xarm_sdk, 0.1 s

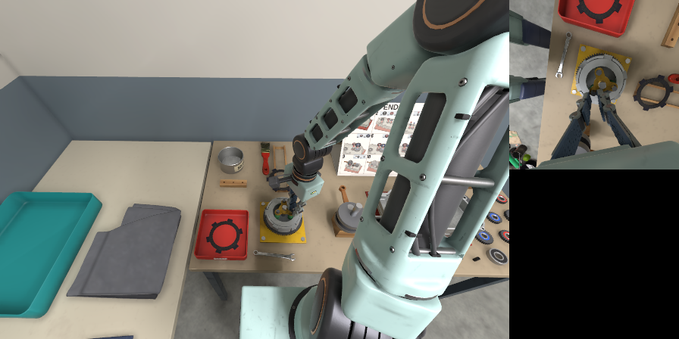R 356 15 121, 0 0 -100, 87 50 0, 16. Base. Camera -4 137 753, 63 1 -77, 2 -100 0
arm.set_servo_cartesian([355.8, 15.3, 121.3, -179.8, -0.2, 119.8])
arm.set_gripper_position(100)
base.move(0.0, 0.0, 0.0)

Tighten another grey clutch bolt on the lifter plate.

arm.set_servo_cartesian([354.3, 14.2, 121.4, -179.8, -0.2, 108.4])
arm.set_gripper_position(51)
base.move(0.0, -0.1, 0.0)
